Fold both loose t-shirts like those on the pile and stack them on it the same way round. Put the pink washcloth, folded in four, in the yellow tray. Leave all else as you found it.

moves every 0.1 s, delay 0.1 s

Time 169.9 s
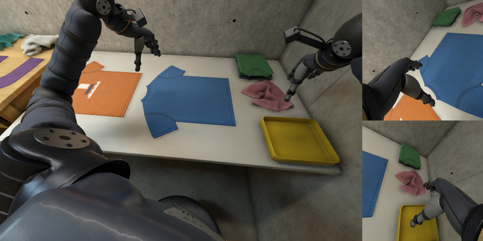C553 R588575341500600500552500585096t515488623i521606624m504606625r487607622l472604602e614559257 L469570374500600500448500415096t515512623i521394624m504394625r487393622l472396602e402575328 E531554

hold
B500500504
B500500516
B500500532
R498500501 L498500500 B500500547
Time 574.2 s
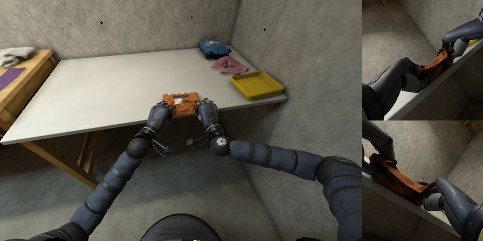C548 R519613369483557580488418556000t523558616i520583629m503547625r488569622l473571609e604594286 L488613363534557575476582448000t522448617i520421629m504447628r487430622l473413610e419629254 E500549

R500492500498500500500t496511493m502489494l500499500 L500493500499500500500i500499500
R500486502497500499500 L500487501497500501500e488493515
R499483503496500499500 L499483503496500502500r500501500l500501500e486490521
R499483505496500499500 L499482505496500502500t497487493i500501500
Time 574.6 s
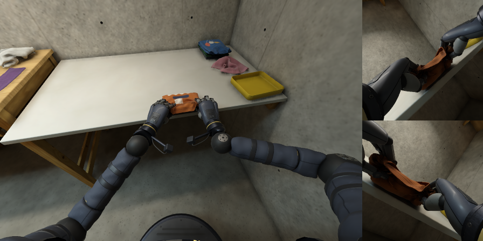C548 R519608370484560578487420559000t524558616i520582629m504547625r488569622l473570609e605591288 L488608364533561572475579445000t522447617i520420629m505448628r487430622l473413609e416627259 E500549

R498482506496500500500 L499481506496500501500
R498481507496500500500e499485511 L499481507496500501500l500501500
R498480508496500499500 L498481508496500502500
R498480509496500499500 L498480509496500502500
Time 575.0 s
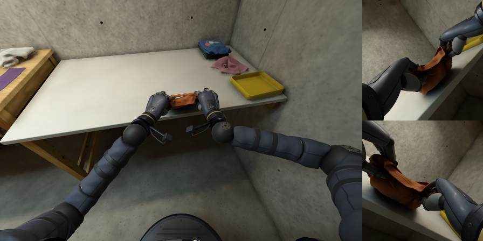C548 R518600373485565574486424564000t524558616i520582629m504547625r488569622l473570609e605585292 L487600367531566569473576440000t523447617i520420629m505448628r487431622l473415610e413622269 E500549

R498479510496500499500 L498479510496500502500
R498478512495501499500 L498478512496500502500
R497478516495501499500 L497478515496500501500
R496477519496500499500e494480514 L496477518496500501500
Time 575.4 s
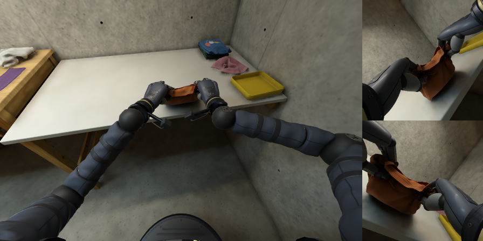C548 R517591378486570570486429569000t524558616i520582629m504547625r488569622l473570609e603579298 L486591372529570565471571436000t523447617i520420629m505448628r487431622l473415610e411615280 E500549

R495476520496500500500e492478515 L495476521496500502500
R496475522495500500500 L495475523496500502500
R495474524495500499500 L495475524496500502500
R495476523496500499500 L495477522496500502500
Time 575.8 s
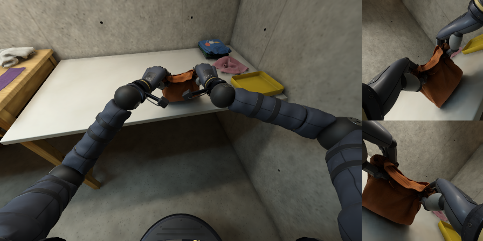C548 R515581388487575564485434574000t524558616i520582629m504547625r488569622l473570609e599569304 L484581381527575560469566432000t523447617i520420629m505449628r487431622l473415610e411605293 E500549

R497486513 L497486513
R499495504 L499495504
hold
hold
